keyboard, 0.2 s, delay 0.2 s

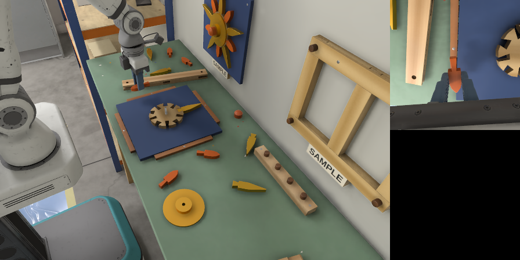R -191 573 804, -1 100 0, 53 1 -85, 21. Camera 639, 0 70 71, 100 0 0

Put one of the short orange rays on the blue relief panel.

> d12 f2 s45 e2 x21
